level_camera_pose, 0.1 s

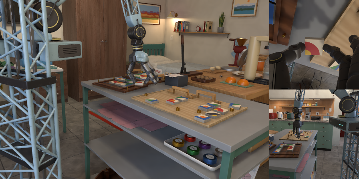R 41 288 1288, 11 99 -4, 92 -11 -38, 45, tips 0 -36 176, 30 96 176, 0 33 178, -30 102 174. Camera 373, 1 26 97, 100 -3 0
R510572572511599496592489462045t500500500i500500500m500500500r500500500

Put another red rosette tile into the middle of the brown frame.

R504572584512599494588487455030t500508498i500498501m500487497r500506496
